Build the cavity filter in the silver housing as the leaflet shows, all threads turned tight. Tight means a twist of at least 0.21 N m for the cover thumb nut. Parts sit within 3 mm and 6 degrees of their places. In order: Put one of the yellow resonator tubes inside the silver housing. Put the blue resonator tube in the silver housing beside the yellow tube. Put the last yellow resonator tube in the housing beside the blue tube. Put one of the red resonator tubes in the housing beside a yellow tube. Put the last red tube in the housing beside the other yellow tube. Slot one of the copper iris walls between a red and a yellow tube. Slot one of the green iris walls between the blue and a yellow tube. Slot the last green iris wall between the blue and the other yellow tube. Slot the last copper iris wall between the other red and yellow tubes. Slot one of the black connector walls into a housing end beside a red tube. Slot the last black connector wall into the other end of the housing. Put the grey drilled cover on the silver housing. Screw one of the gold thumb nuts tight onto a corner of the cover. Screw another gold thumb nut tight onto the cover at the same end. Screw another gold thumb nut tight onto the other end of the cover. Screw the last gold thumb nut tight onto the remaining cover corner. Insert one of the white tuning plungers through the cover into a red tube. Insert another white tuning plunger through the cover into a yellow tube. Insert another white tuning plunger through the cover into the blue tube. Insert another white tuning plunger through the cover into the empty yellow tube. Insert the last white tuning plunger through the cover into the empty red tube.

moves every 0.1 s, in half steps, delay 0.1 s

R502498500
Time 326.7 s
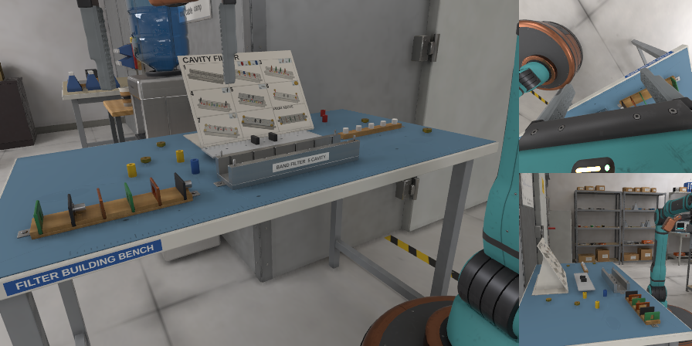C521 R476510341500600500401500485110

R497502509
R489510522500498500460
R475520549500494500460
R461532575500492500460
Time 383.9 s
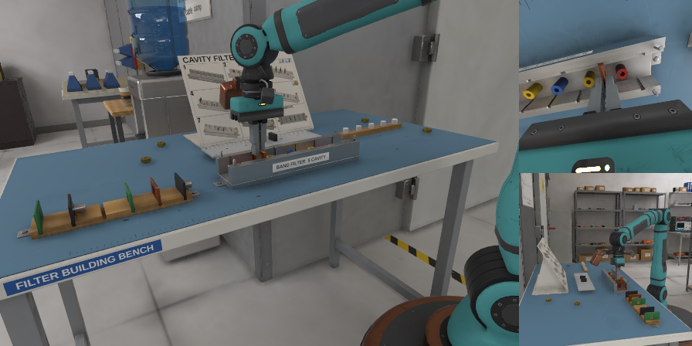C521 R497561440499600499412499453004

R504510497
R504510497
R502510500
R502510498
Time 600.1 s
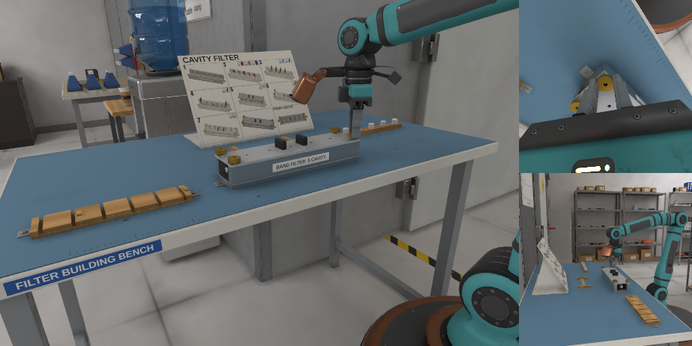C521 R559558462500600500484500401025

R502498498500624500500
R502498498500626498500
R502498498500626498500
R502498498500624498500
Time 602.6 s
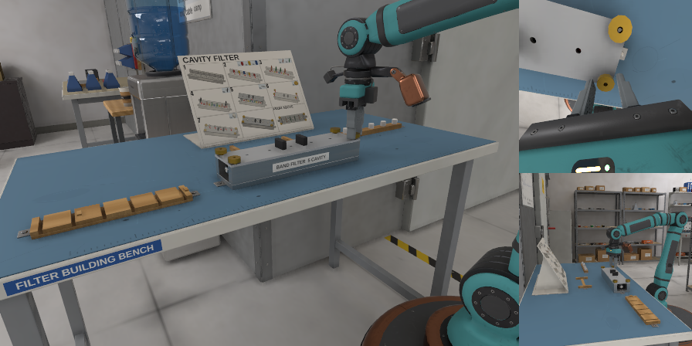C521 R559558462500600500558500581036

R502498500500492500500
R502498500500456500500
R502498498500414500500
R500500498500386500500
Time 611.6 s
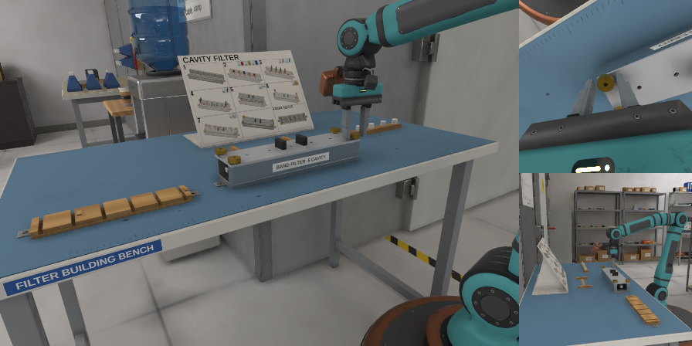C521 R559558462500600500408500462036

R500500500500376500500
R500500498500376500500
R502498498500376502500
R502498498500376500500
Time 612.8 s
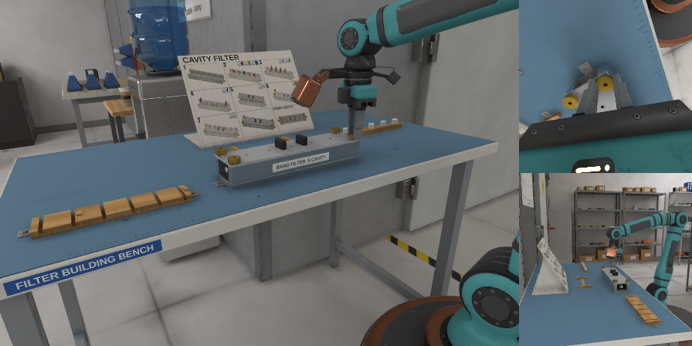C521 R559558462500600500517500401025

R500498498500524500500
R500498498500568500500
R500498498500606500500
R502498498500624500500
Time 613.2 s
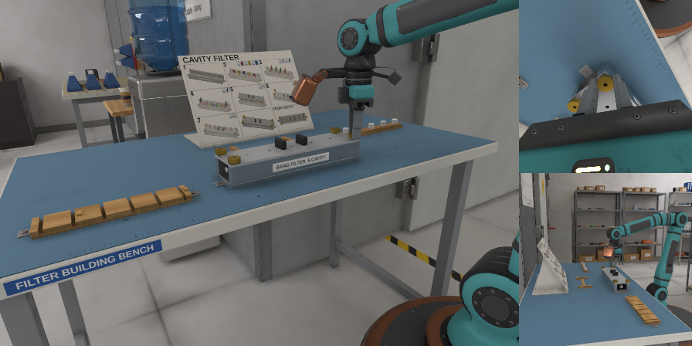C521 R559558462500600500492500400025

R502498498500628500500
R502498498500628500500
R502498498500628500500
R500498498500628500500
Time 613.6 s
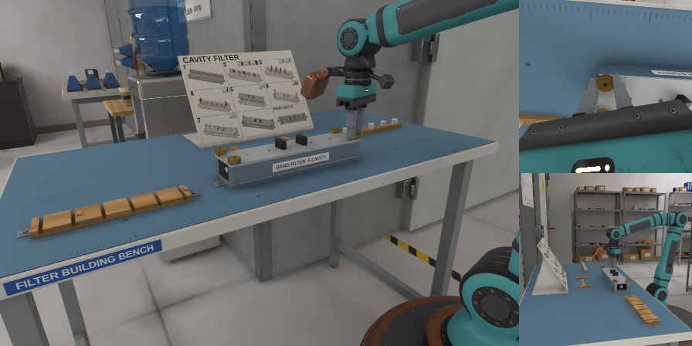C521 R559558462500600500423500437025

R500498498500628500500
R502498498500628500500
R502498498500628500500
R502498498500628500500
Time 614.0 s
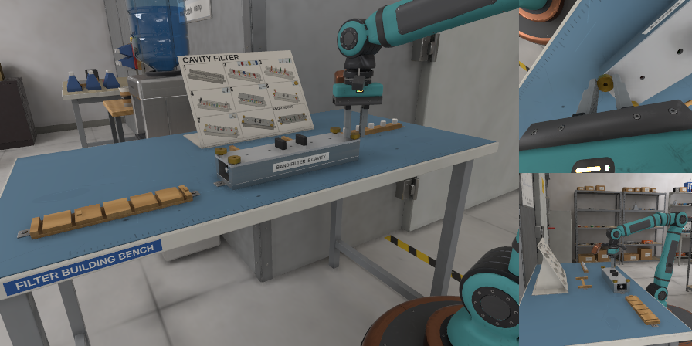C521 R559559462500600500401500512025

R502498498500628500500
R502498498500630500500
R502498498500630500500
R502498498500628500500
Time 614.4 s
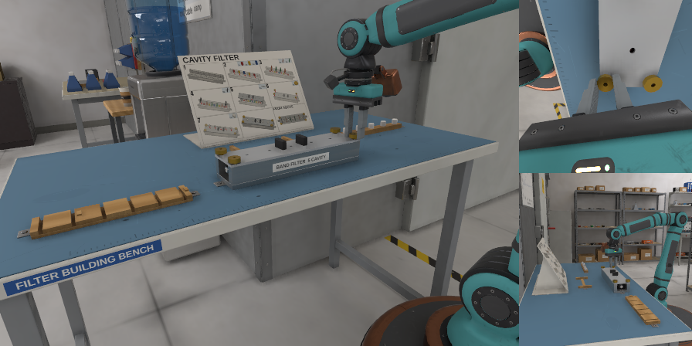C521 R559559462500600500441500581025

R502498498500604500500
R502498498500560500500
R502498498500524500500
hold
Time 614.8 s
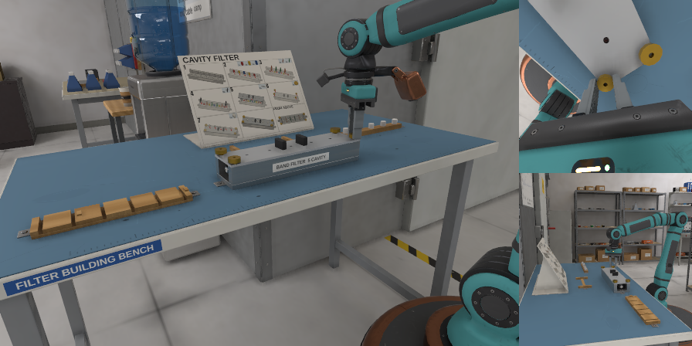C521 R559559462500600500493500600025

hold
hold
R502498498500510500500
R502498498500516500500
R502498498500516500500
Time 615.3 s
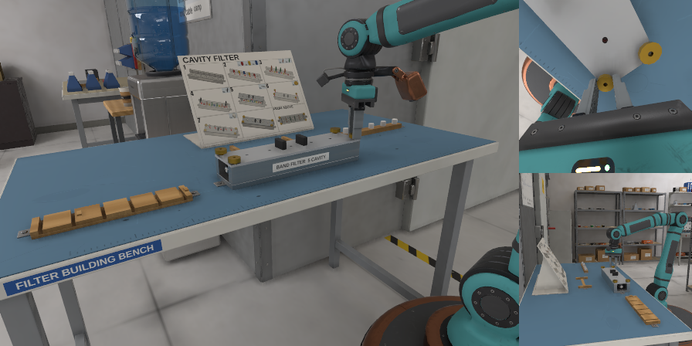C521 R559559462500600500495500600025

hold
hold
hold
R500498498500500500515
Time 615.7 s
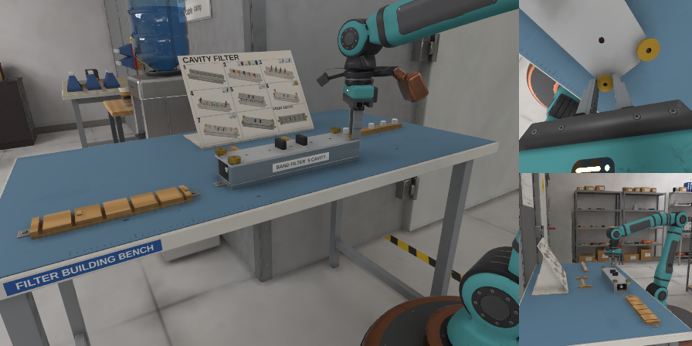C521 R559559462500600500502500600025

hold
hold
hold
R502496500
R502480500
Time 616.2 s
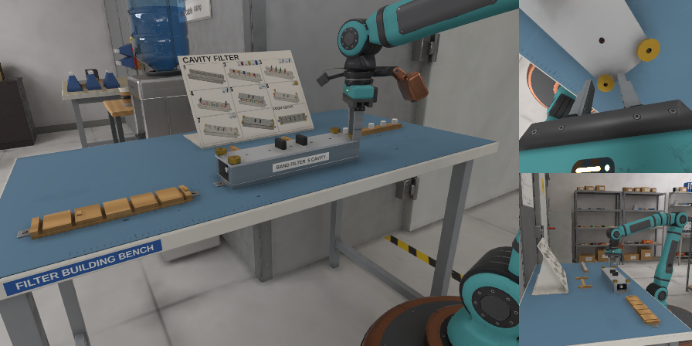C521 R559559462500600500502500600040

R505464503
R520446525500498500500
R539440553500494500489
R558454582500488500500
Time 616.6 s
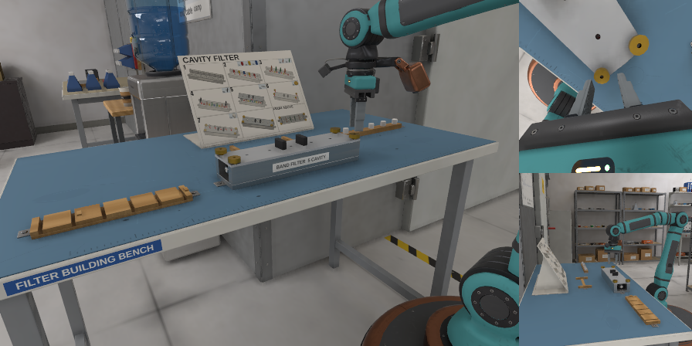C521 R561552465500600500501500600040

R568476596500484500500
R576496605500482498500
R578506607502482498500
R578510609502482498500
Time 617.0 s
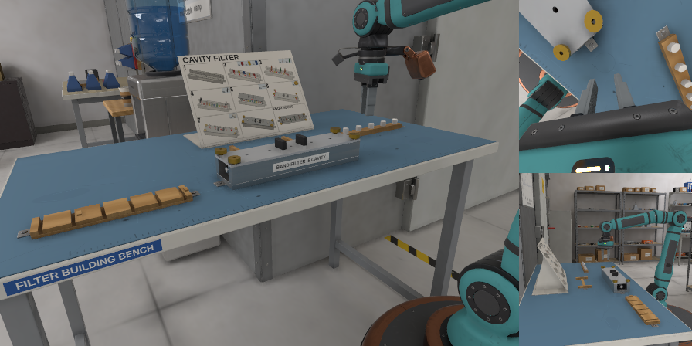C521 R573548482499600499491501600029

R580512609502482500500
R578514609502482500500
R580514609502482498500
R578514607502482498500
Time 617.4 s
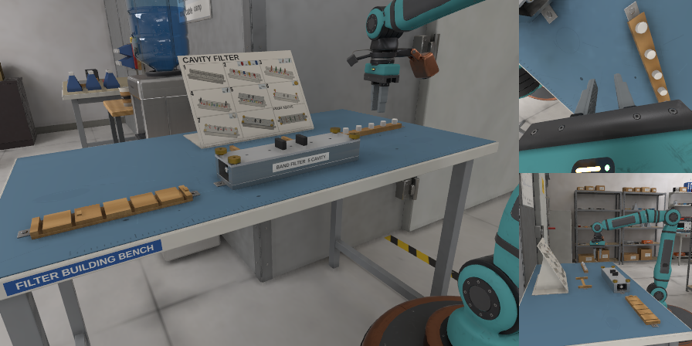C521 R586550502499600499480501598029

R578514609502482498500
R578514609502484500500
R578514609502484500500
R576514605502482500500
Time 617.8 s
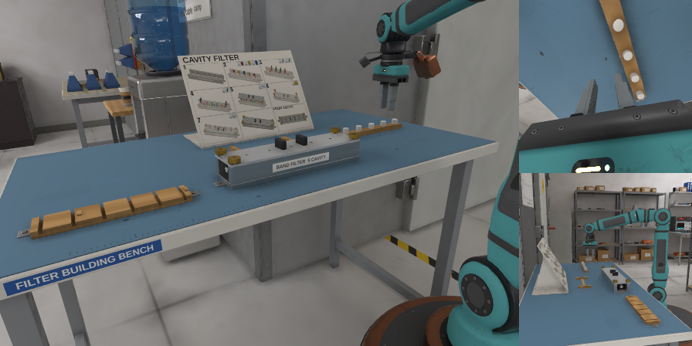C521 R600553522499600499469501595029

R573516600502482498500
R562520583502482498500
R547526565502482498500
R529528540502484500500
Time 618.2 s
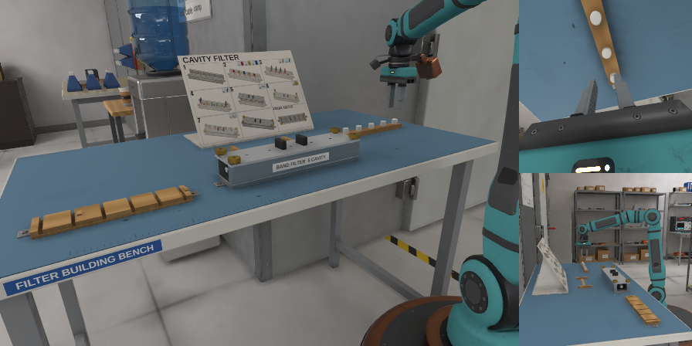C521 R613556539500600499459501591029

R513526520502488500500
R505516505
hold
R500500498
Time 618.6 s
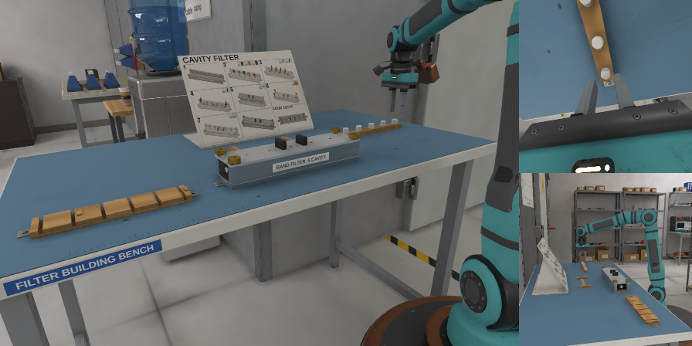C521 R615561543500600500453500588029

hold
hold
R498508498
R498520498
R498532498
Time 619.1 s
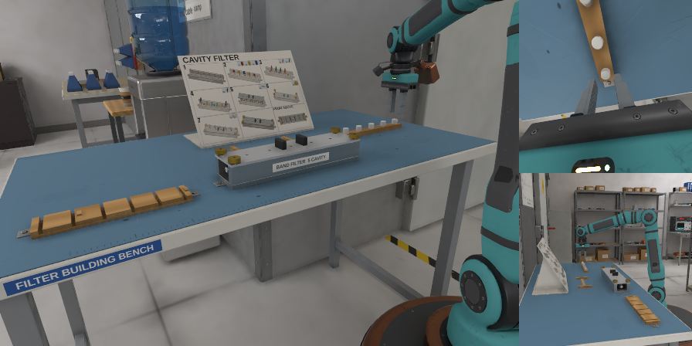C521 R615561543500600500453500588029

R500534498
R500528498
R500518498
R500508498
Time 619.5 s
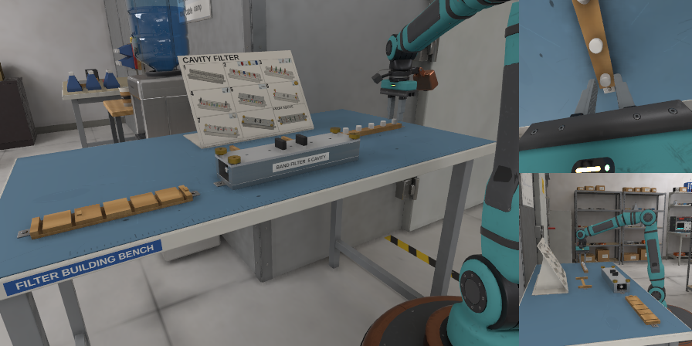C521 R615567543500600500453500588029

hold
hold
R500498498500500500471
hold
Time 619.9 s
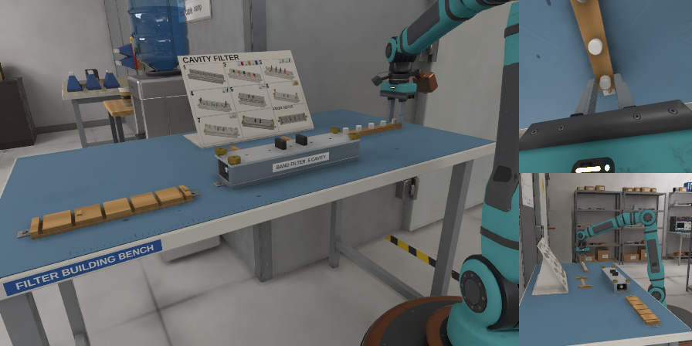C521 R615568543500600500453500588029

hold
hold
R500490498
R500474498
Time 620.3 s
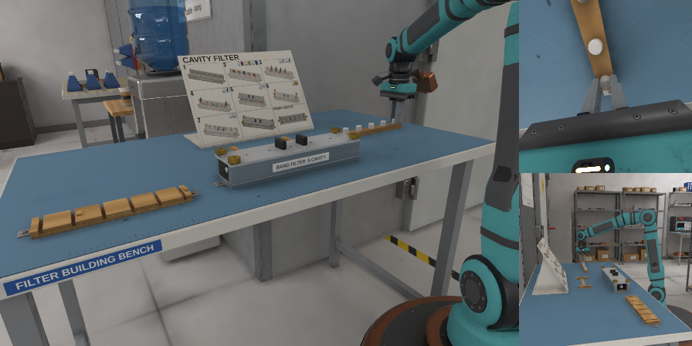C521 R615568543500600500453500588016

R497448494
R490418487
R477400473
R460398454
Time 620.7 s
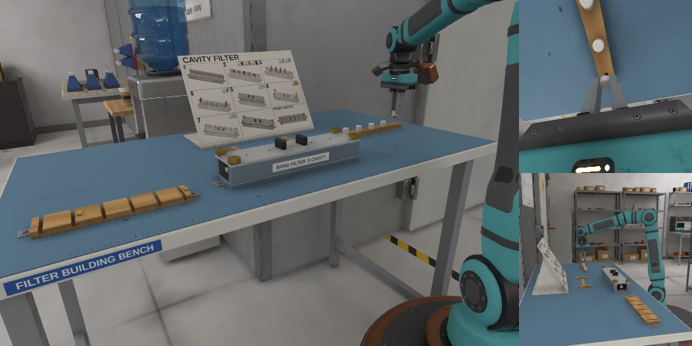C521 R614559542500600500453500588016

R443414436
R429434422
R421454413
R418472408
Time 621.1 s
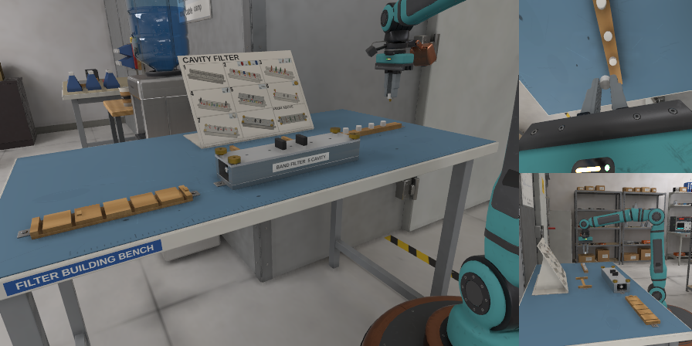C521 R604544531500600500453500588016

R416484406
R416494406
R414502406
R414508404
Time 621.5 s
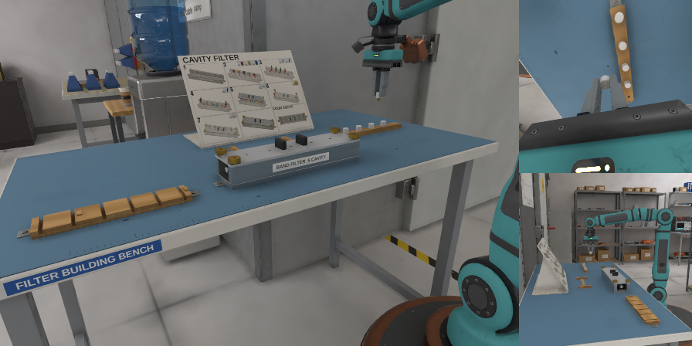C521 R589541514501600500453500588016

R414512404
R416514404
R416516406
R416514406
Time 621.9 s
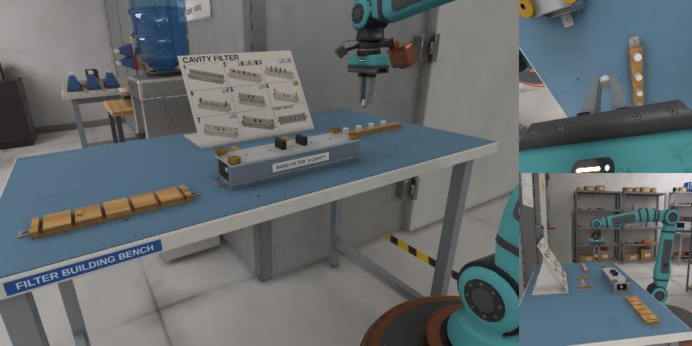C521 R573544497501600500453500588016

R414516406
R414516404
R416518406
R421518411
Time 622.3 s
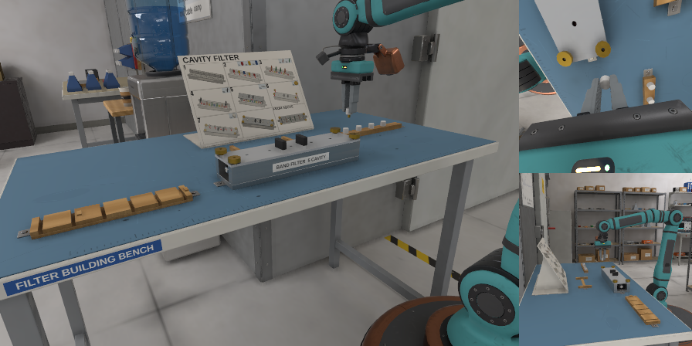C521 R558547480501600500453500588016

R431520422
R443524436
R460528454
R477528473
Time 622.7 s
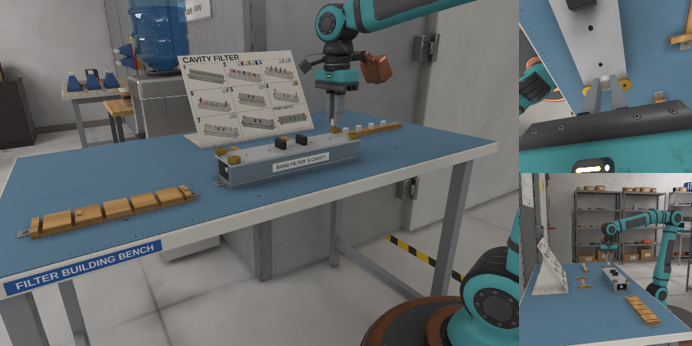C521 R546551467500600500453500588016

R490520489
R497512496
hold
hold
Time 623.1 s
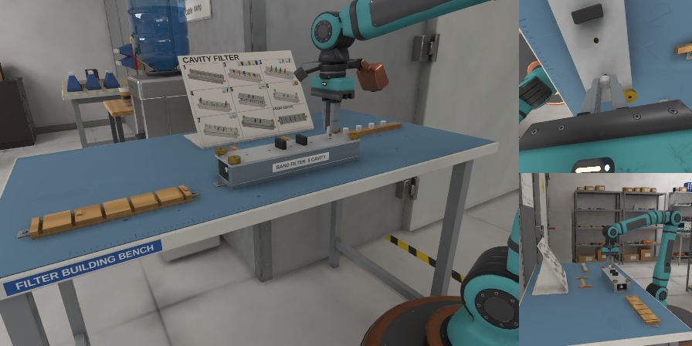C521 R544554465500600500453500588016

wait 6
R502500498
R502504500
R502508500
R502508500
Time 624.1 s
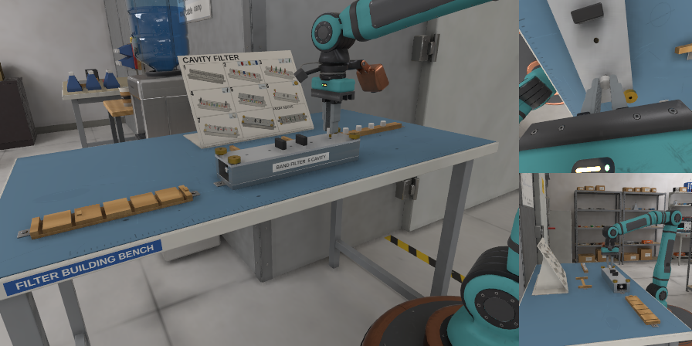C521 R544555465500600500453500588016

R502508498
R502508498
R502512498
R502512498
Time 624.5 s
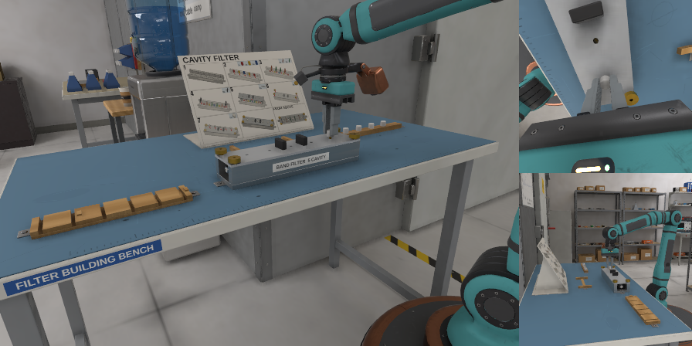C521 R544557465500600500453500588016

R502508498
hold
hold
R502502500500500500513
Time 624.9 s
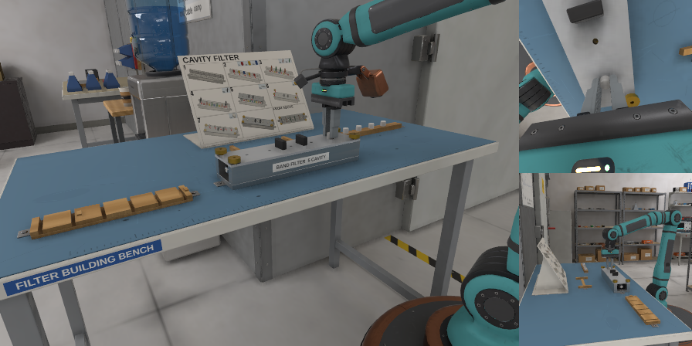C521 R544558465500600500453500588016

hold
hold
hold
R502488498
R500472498
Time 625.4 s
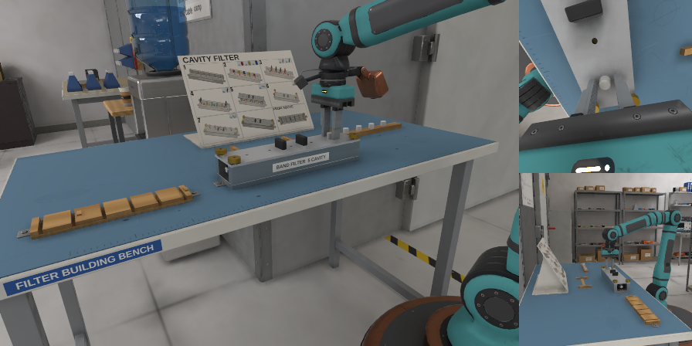C521 R544559465500600500453500588029

R509454509
R527438530
R549442555
R567460578
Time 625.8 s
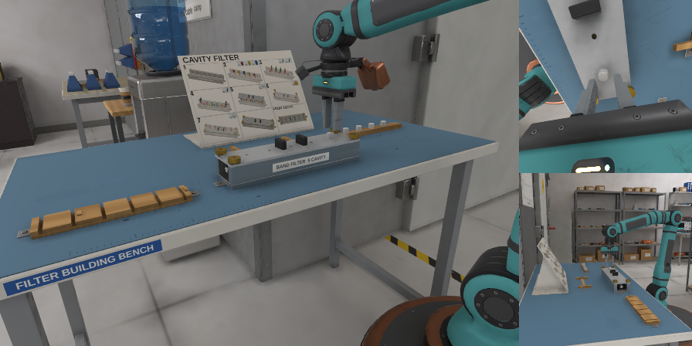C521 R545552467500600500453500588029

R577484591
R583500598
R585508598
R585512598
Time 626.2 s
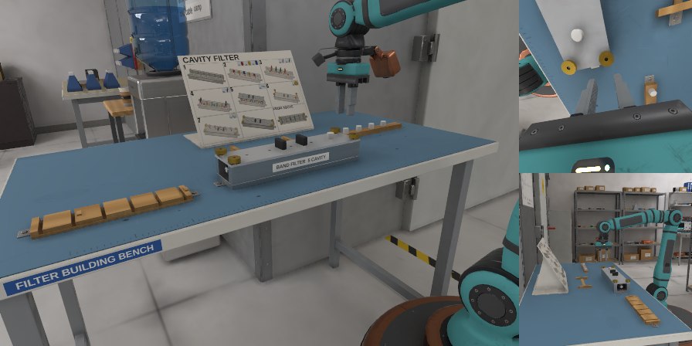C521 R558547482499600499453500588029

R585514598
R585514598
R585516598
R585514598
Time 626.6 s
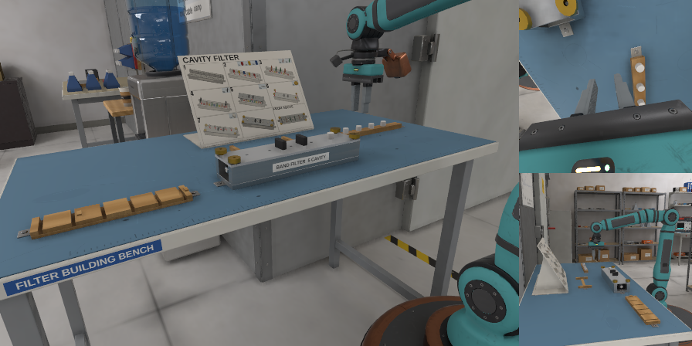C521 R573550500499600499453500588029

R583514598
R583514598
R582514596
R580516593
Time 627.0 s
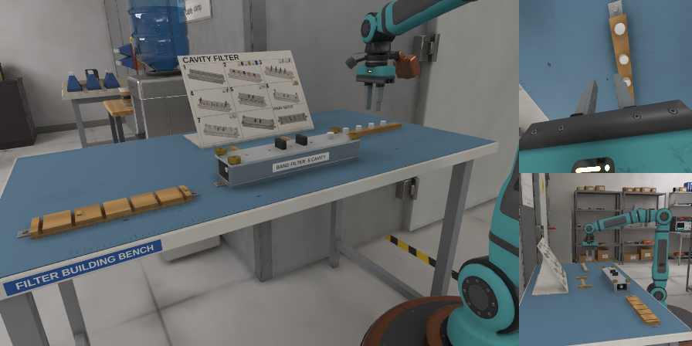C521 R588553518499600499453500588029

R570520582
R557524566
R540528544
R522528525
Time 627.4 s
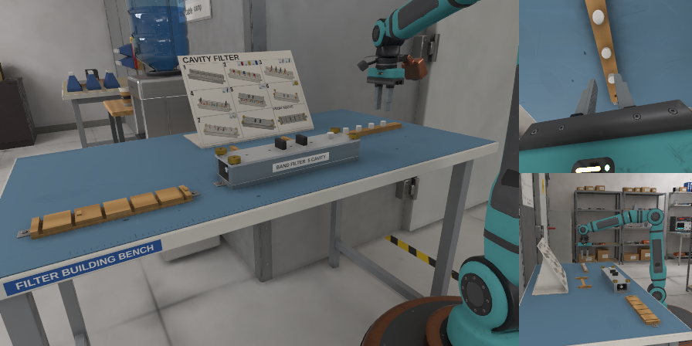C521 R600556533499600499453500588029

R508520509
hold
R500502498
hold
